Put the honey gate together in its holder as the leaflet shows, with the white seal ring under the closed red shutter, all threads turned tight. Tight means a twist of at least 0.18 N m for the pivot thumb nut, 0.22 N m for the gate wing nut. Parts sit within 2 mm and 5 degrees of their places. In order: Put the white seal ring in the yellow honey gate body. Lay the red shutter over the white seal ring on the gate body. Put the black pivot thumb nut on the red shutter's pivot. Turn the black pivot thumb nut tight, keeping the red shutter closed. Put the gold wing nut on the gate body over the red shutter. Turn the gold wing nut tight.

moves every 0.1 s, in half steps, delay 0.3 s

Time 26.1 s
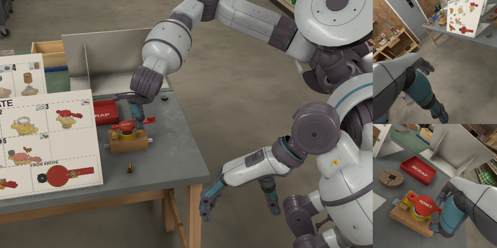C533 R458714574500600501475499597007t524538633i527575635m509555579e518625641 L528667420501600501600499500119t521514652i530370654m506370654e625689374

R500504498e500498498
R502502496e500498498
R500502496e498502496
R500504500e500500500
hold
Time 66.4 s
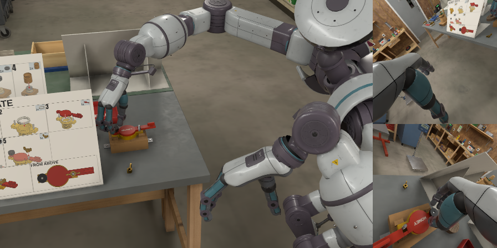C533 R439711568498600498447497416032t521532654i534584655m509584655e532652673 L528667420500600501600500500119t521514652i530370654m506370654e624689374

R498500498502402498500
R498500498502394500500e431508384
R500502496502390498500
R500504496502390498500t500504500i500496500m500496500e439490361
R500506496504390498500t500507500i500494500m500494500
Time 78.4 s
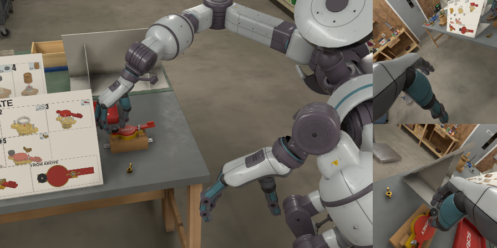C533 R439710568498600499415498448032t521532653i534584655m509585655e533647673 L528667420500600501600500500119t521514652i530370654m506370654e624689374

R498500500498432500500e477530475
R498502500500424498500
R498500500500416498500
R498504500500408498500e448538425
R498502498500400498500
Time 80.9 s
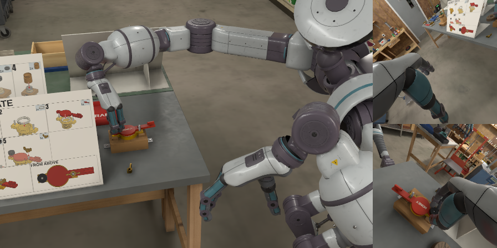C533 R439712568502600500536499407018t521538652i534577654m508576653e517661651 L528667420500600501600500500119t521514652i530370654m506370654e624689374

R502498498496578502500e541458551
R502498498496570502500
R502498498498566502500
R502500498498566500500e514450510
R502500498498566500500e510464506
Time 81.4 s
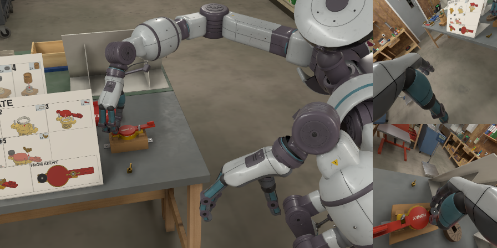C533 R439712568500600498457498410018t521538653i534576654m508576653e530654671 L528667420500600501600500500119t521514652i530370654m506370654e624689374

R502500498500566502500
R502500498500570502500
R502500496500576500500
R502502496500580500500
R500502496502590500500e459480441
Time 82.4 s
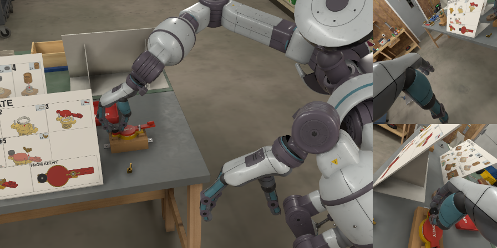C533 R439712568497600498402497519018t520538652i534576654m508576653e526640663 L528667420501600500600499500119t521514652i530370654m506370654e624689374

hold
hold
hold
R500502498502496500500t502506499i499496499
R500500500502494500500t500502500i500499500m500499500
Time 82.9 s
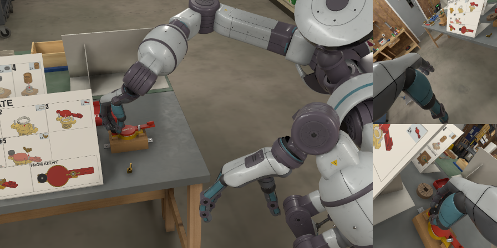C533 R439712568497600501429497570018t520538652i534576654m508577653e517640647 L528667420501600500600499500119t521514652i530370654m506370654e625689374

R502500500500492500500t500499500i500501500m500501500e504492506
R500500500500492500500
R500498500500486500500t500499500i500501500m500501500
R500496500500474500500t500499500i500501500m500501500
R500496502498444500500t500496500i500503500m500504500e529498557
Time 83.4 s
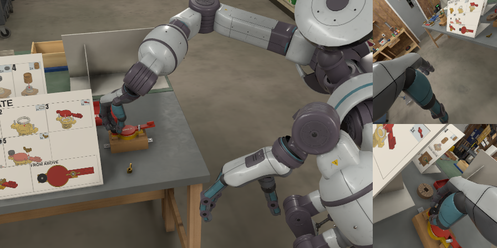C533 R439712568497600502426497567020t520537653i534577654m508577654e518639648 L528667420501600501600499500119t521514652i530370654m506370654e625689374

R502496502498414500500i500503500m500505500
R502496504498398502500t500498500e556508595
R502496504498396502500t501499500i500503500
R500498502496404502500e548502567 Le500496500
R498500502496414500500t501499500m501501500e539494547
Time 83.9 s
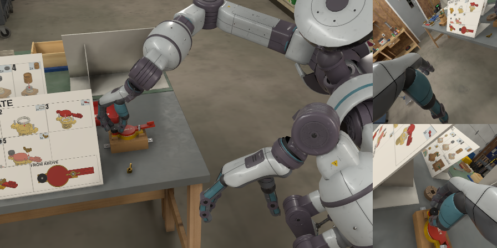C533 R439711568497600501407497536027t520534653i534581654m508581654e523639657 L528667420500600501600500500119t521514652i530370654m506370654e624689374

R498498502496422500500e527474525
R500498502496428500500i500501500e516478514
R496494504496436500500
R496498504496438500500
R496502502496438500500
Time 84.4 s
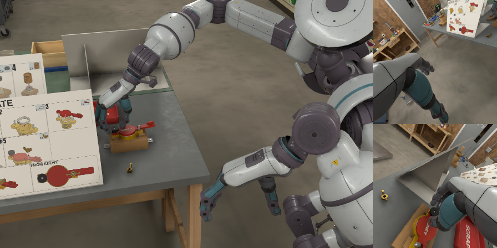C533 R440711568498600500409498458031t521533653i534583654m509584654e533638671 L528667420501600501600499500119t521514652i530370654m506370654e624689374

R496502502498436500500m500500501
R498500502498436498500e480552484
R500500500500430498500
R498500498500422498500
R496502498500412498500e450546433
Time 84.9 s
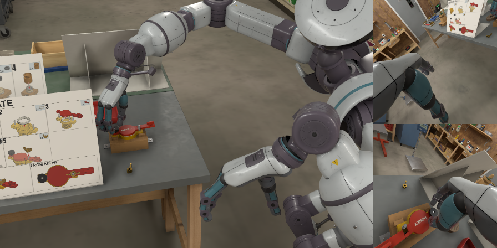C533 R439711568498600497445497416031t521532653i534584654m509584654e532645672 L528667420500600501600500500119t521514652i530370654m506370654e625689374

R496504500500404498500
R498502498500396500500e433520392
R498504496502392498500
R498502494502390498500e435500358
R500506494504390498500
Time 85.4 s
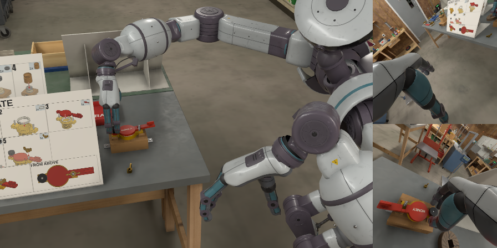C533 R439711569500600497512497401031t521532653i534584654m509584655e522656660 L528667420501600500600499500119t521514652i530370654m506370654e625689374

R500504496504398500500e455488369
R500502496506434500500
R500500498506472498500
R500498502504494498500
hold
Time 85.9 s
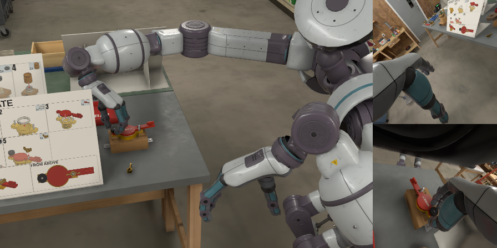C533 R438712568502600497582496443031t521532653i534584654m509584655e509658629 L528667420501600500600499500119t521514652i530370654m506370654e625689374

hold
R510476502502508500500
R522456505500518500500
R544458515500538500500
R565482520500554500500e551496637
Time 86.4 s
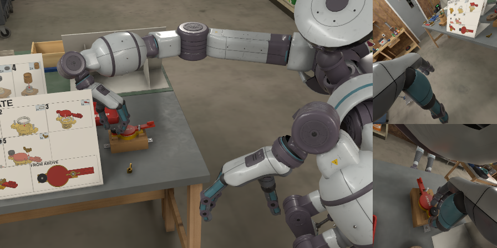C533 R438712568504600499592496461031t521532653i534584654m509584655e507657624 L528667420501600500600499500119t521514652i530370654m506370654e624689374

R577496526498564498500e566500654
R581498524496568498500e578500652
R581500524496568498500e585506644
R581500522496566498500e591502632
R575508522496562498500e591504616
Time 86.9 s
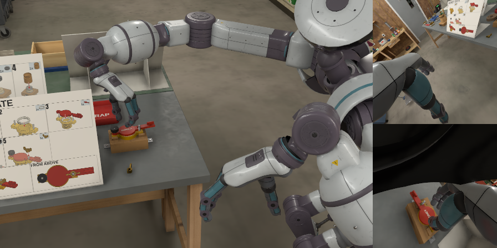C533 R450705572502600500574499432031t521532653i534584654m509584655e516654648 L528667420500600501600500500119t521514652i530370654m506370654e625689374

R564516518496554498500e582502594
R542530513496534498500
R518536506
R502528500
R498512498498502500500
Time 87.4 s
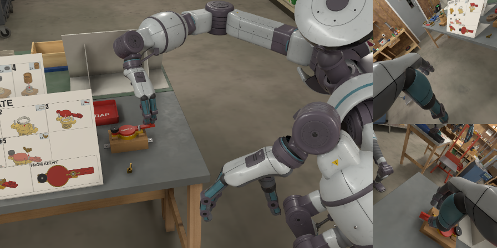C533 R468707577501600499528498404031t521532653i534584654m509584655e536654678 L528667420500600501600500500119t521514652i530370654m506370654e625689374

hold
hold
hold
hold
R500500496
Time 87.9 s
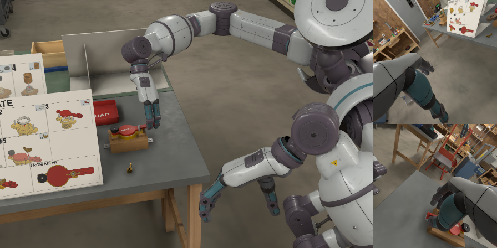C533 R470712577501600497521497402031t521532653i534584654m509584655e540656681 L528667420501600501600499500119t521514652i530370654m506370654e625689374

R502500494
R502498492
R502500494
R502500494
R502500492
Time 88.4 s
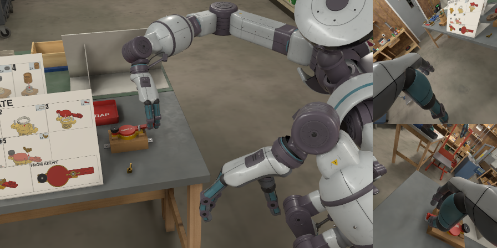C533 R470712577501600497521497402031t521532653i534584654m509584655e540657681 L528667420501600501600499500119t521514652i530370654m506370654e625689374

R502500492
R502500492
R502500494
R502500492
R502500492
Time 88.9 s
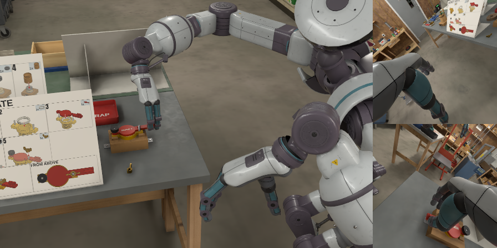C533 R471712575501600497521497402031t521532653i534584654m509584655e539657681 L528667420501600501600499500119t521514652i530370654m506370654e625689374

R502500492
R500500494
R502500494
R502500494
R502500492e496492496
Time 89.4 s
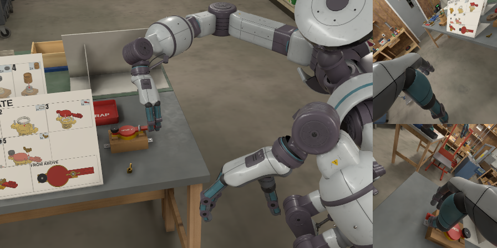C533 R471712573501600497521497402031t521532653i534584654m509584655e538657680 L528667420501600501600499500119t521514652i530370654m506370654e625689374

R500500492
Rt500500501
R500500498
hold
Rt500502500
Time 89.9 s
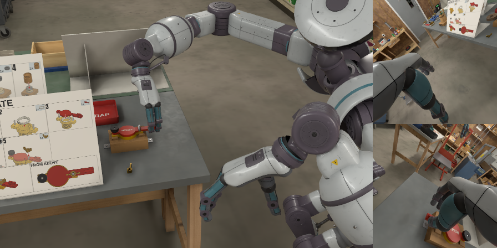C533 R472712572501600497521497402033t521531653i534584654m509584655e538656679 L528667420501600501600499500119t521514652i530370654m506370654e624689374

hold
R498496500500498500500t500503499
R492476502500492500500
R478456505500484500500t500503499
R454462501500464500500t500501500e453488445
R430484494500444500500t500499500e426498408
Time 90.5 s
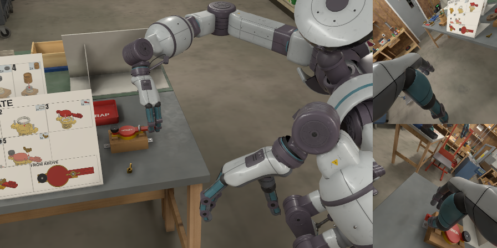C533 R471711571501600497522497403033t522531654i534584654m509584655e537656679 L528667420501600501600499500119t521514652i530370654m506370654e624689374

R416500488502432500500e409504378
R412506486502430500500e411504364
R412504488502430502500e414498352
R416502488502430502500e428492344
R428512488504438502500
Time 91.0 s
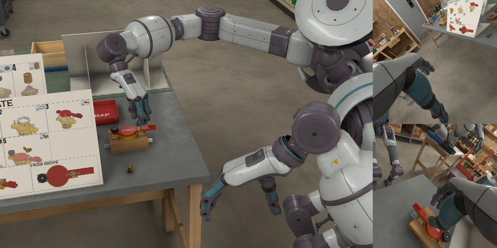C533 R457705571502600497559496419032t521532653i534584654m509584655e525655663 L528667420501600500600499500119t521514652i530370654m506370654e625689374

R442524489506450502500
R466536495506470502500
R486534498
R498520502
R500506502
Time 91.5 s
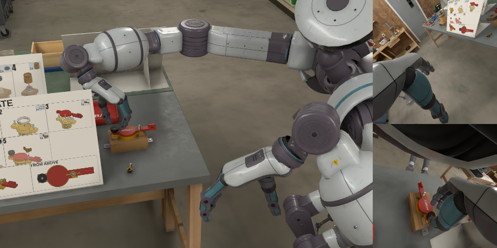C533 R439708568504600498591495459032t521532653i534584654m509584655e509656628 L528667420501600500600499500119t521514652i530370654m506370654e625689374

R500500500
hold
hold
hold
Rt500501500i500499500m500498500
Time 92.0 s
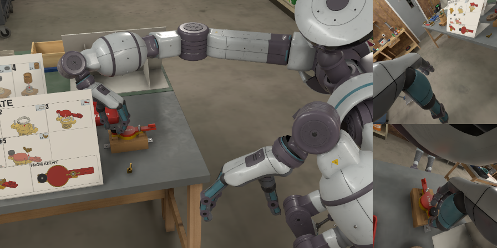C533 R439712568503600499592497461032t521532653i534584654m509584655e508657624 L528667420500600501600500500119t521514652i530370654m506370654e625689374

Rt500505500i500495500m500494500
hold
Ri500495500m500494500
Rt500504500i500495500m500494499
Ri500495500m500499499
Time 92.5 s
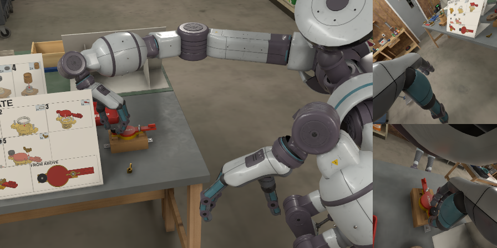C533 R438712569503600500592497461027t522534653i534582655m509580655e508657624 L528667420501600501600499500119t521514652i530370654m506370654e625689374

Rt500499500i500495500
Rt500506498i499498499m499495498
Rt501518494i498493497m499489496
Rt502524492i498490496m499487495
Rt502522493
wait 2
